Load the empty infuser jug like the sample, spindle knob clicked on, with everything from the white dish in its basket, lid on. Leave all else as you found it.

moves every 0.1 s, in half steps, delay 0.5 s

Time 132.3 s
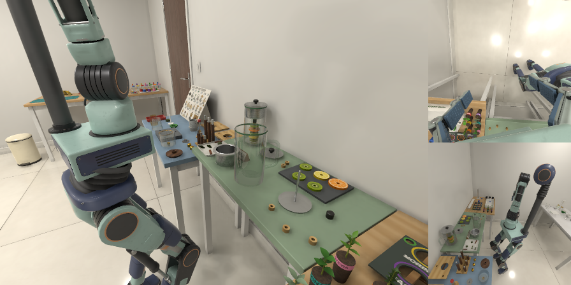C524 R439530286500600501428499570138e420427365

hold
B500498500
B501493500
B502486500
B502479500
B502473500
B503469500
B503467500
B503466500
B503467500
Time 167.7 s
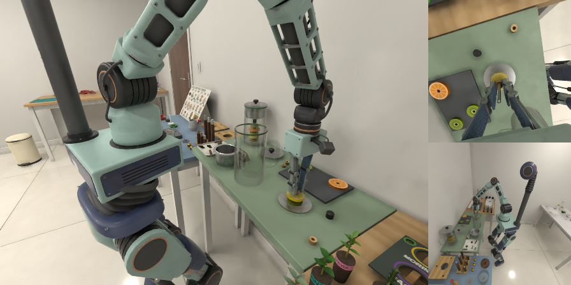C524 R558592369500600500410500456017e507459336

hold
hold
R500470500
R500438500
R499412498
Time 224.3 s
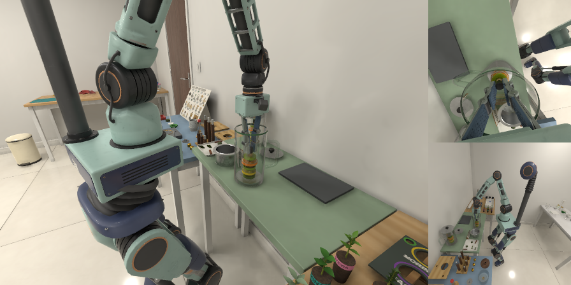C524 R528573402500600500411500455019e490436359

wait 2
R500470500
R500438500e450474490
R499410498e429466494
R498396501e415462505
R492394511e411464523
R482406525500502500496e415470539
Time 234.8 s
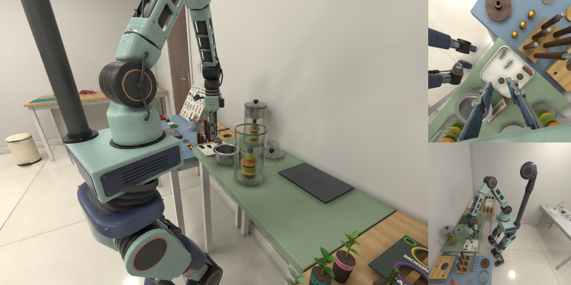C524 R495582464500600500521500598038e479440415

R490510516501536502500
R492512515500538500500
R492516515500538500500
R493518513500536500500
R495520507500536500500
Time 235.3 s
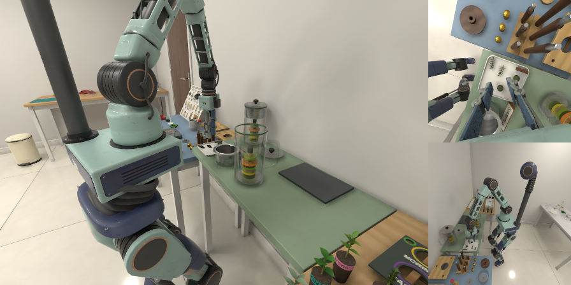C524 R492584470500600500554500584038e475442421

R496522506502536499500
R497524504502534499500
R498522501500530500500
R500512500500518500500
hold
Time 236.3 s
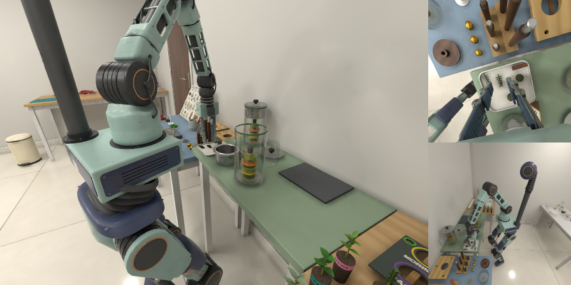C524 R489592474500600500591500542038e470448431

R504534498500498500500e519522515
R504534498
R502522499
R502514499
R500512500
R500508500
R500504500
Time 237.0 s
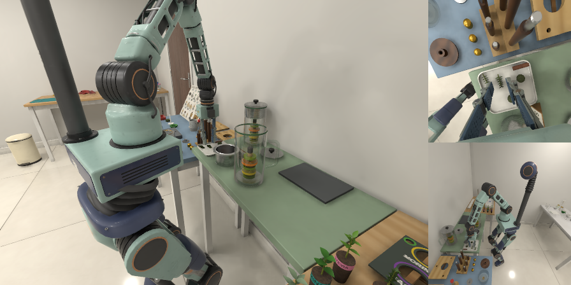C524 R490597474500600500590500543026e473451433

hold
R500502500500500500495
hold
hold
hold
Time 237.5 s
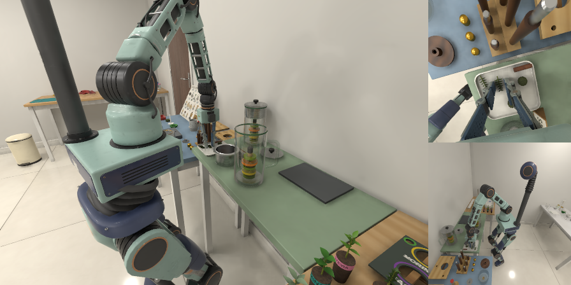C524 R490600473500600500590500543025e473453435

hold
hold
hold
hold
R503474496
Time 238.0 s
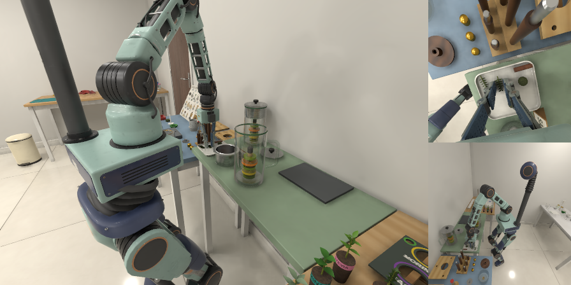C524 R490600473500600500590500543021e473453435

R506444490
R515422472
R524424450
R537444427
R545472412
R549492407
R548498406
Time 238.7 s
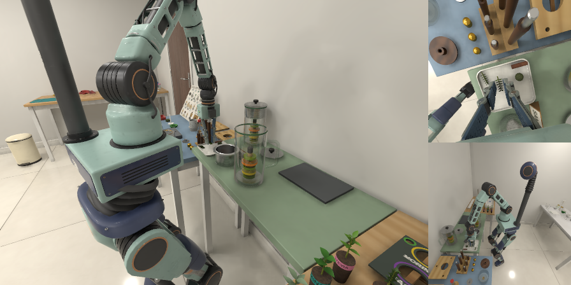C524 R492590471500600500590500543021e471446428

R545500409
R541500418
R531500442e518494468
R517500464e512496480
R508500485e504498494
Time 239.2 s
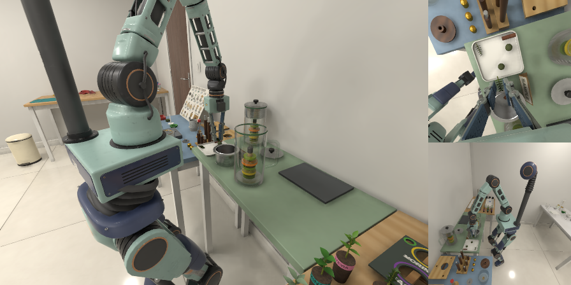C524 R503582448500600501590500543021e475437411

R504500494
hold
hold
hold
R500522500
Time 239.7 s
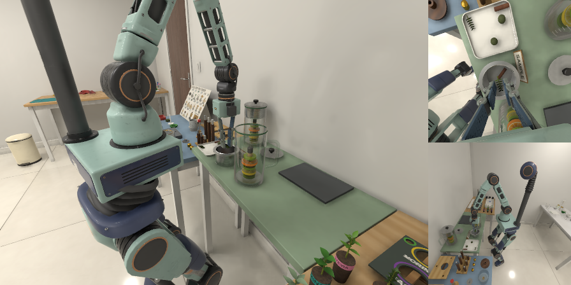C524 R510582434500600501591500543021e479435404

R501546497
R501562497
R500560500
R500544500
R500524500
R499512498
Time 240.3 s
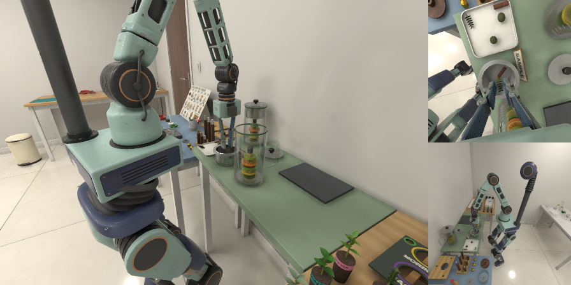C524 R510585434500600500590500543021e482438407

R500508500500500500506
hold
hold
hold
hold
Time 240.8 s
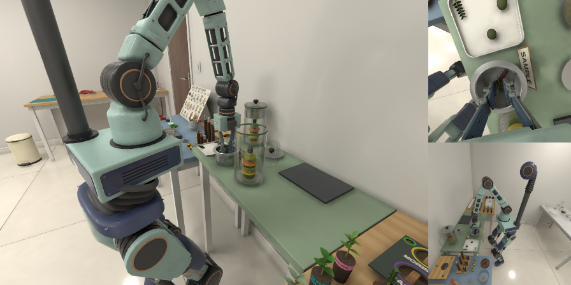C524 R510597433500600500590500543021e488444413

hold
R500468500
R497438504
R490422525
R481430550500500500512e448466482
R473460579e465490511
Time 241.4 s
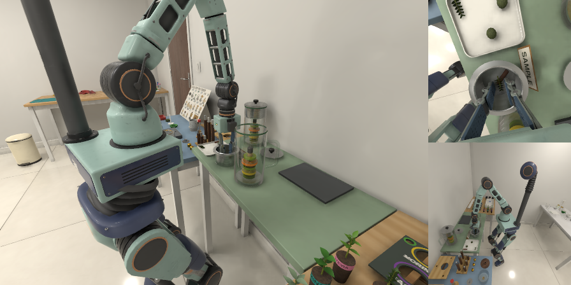C524 R510597433500600500590500543027e489444413

R467492598e480512544
R466518601e491528561
R470528585e496532558
R480530553
R492528524
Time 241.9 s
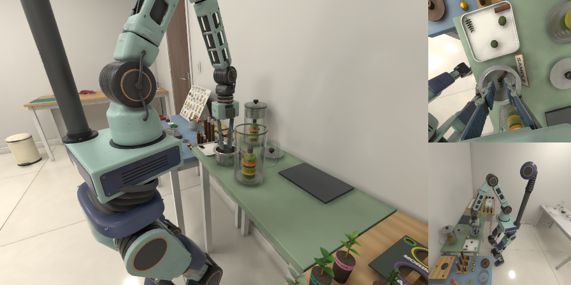C524 R507582441500600500591500543031e477436409

R499518507
R500508500
hold
hold
hold
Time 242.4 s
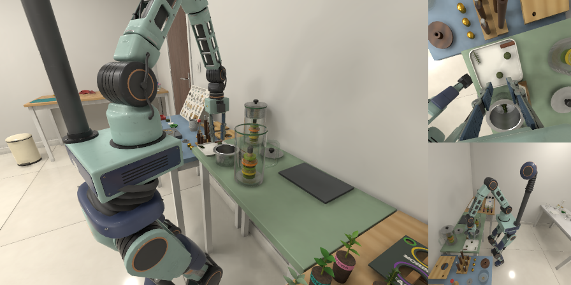C524 R500587461500600499590500543039e476443422

R500518500500500500496
R501536502
R501542502
R501538502
R500528500
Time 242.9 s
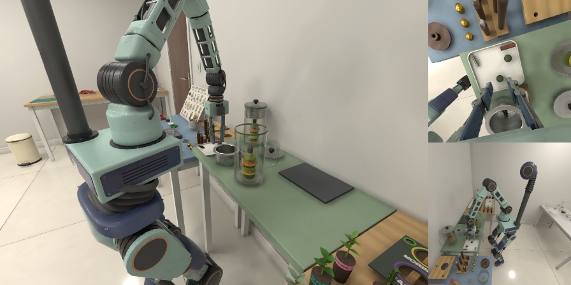C524 R500589462500600500590500543039e476444422

R500520500
R500512500
R500506500
hold
R500500500500500500485
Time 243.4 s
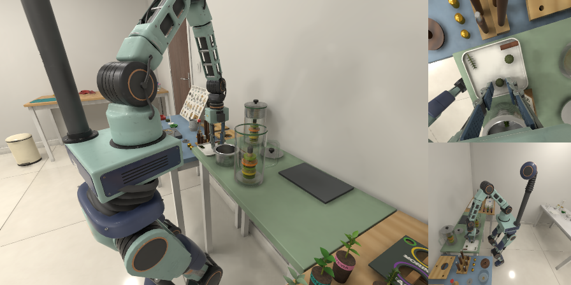C524 R500598462500600500590500543035e479450428

hold
hold
hold
hold
hold
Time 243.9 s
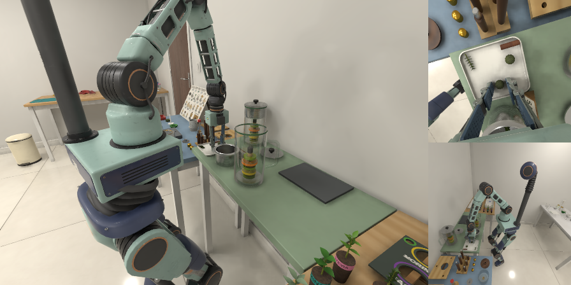C524 R500600462500600500590500543035e480451429

R500472500
R501444497
R506422486
R511418469
R521442440
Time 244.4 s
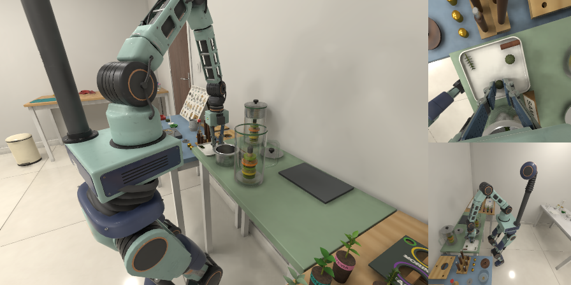C524 R500600462500600500590500543021e480451429

R528472414e508468437
R530494410e517480446
R529498416e516484456
R521500440e509490470
R510500463e505494484
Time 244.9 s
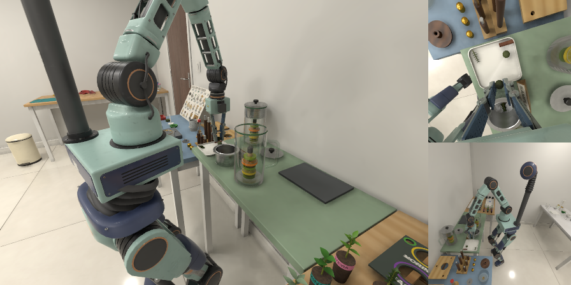C524 R503582455500600500590500543021e475439416

R505502484
R502500495
R502500499
R500500500499500498500
hold
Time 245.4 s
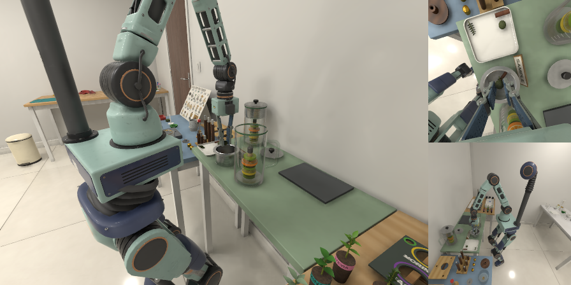C524 R508581436499600501591500542021e478435405

hold
hold
R499520503
R497540504
R499554503
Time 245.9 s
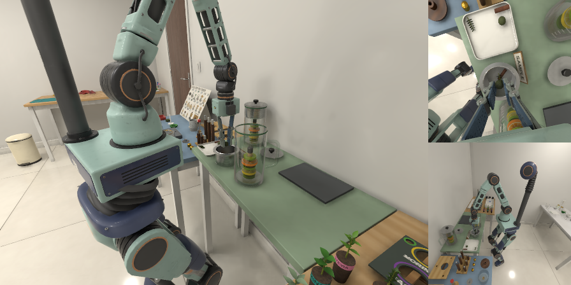C524 R509581436500600500590500543021e478435405

R501554502
R500540500
R498522501
R498510501
R500508500500500500507
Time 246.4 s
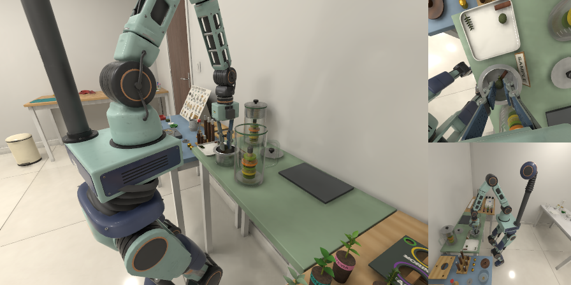C524 R509589436500600500590500543021e482439410

hold
hold
hold
hold
hold
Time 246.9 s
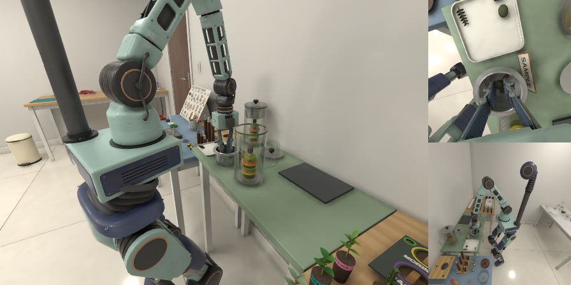C524 R509595436500600500590500543022e486443414

R499470498
R499440503
R497426524
R493432553500500500511
R489466580e482500514
R489500600e502524544
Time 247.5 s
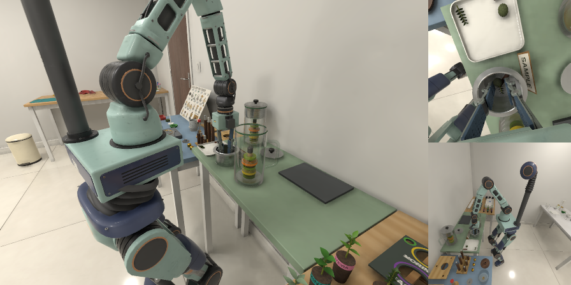C524 R509595436500600499590500543028e484441413

R489518609e505536563
R488520607501500502500e502538564
R487520601e500540561
R489524591e501540554
R493524560
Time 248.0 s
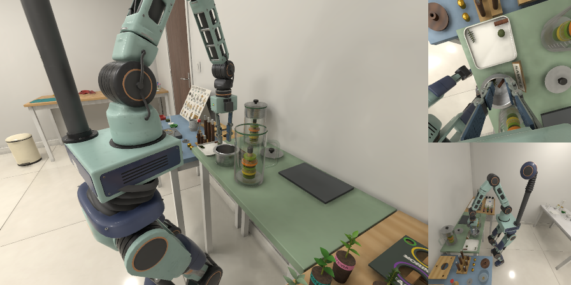C524 R507580449500600500591500542039e477438413

R496520531
R499512512
R500506504
hold
hold
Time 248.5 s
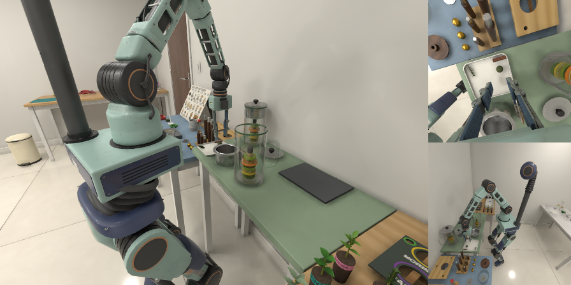C524 R504586476500600499591501542039e477449428

hold
R500518500500500500489
R498536501
R498544501
R500538500
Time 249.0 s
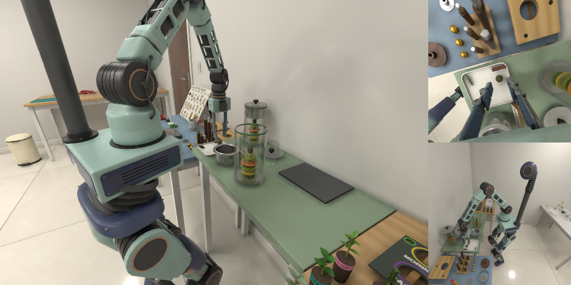C524 R504589478500600500591500542039e478450430

R500528500
R500520500
R500512500
R500506500
hold
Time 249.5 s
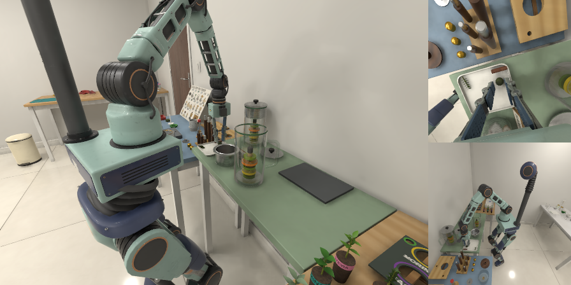C524 R504597478500600500591500542028e479455434

hold
R500500500500500500491
hold
hold
hold
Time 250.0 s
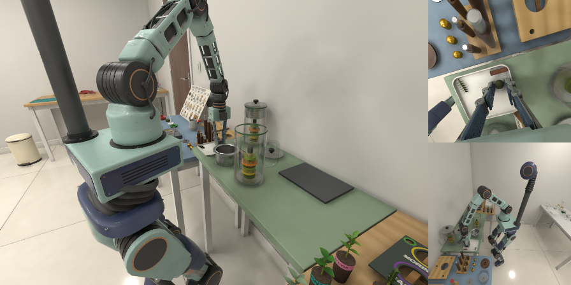C524 R504600478500600500591500542028e480457435

hold
hold
R501474488
R503448476
R507436449502498499500
R513440424500494500500
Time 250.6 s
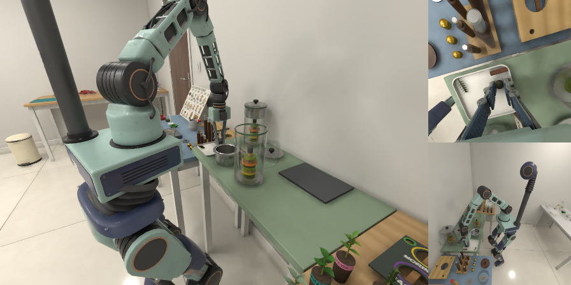C524 R504600478500600500591500542021e480457435

R515450407500494500500
R515460402498494501500
R516466400498494501500
R517470401498494501500
R514480405497494499500e500472439
